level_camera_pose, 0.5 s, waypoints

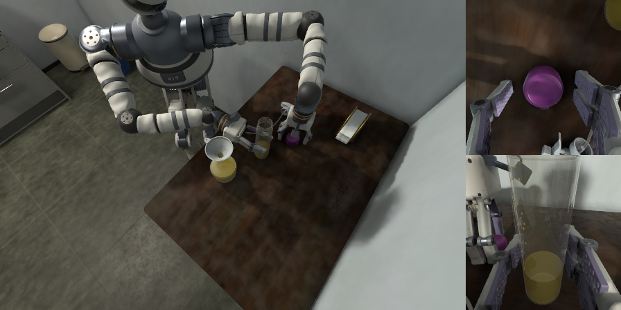R 75 660 383, 87 17 -46, -47 -1 -88, 50. L 193 711 437, 0 100 0, -93 0 38, 82. Camera 737, -5 89 46, 100 6 0
R519665346587517454453499412050 L548678359500600500407500538082

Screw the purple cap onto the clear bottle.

R519665346587517453453499412041 L548679359500600500407500538042
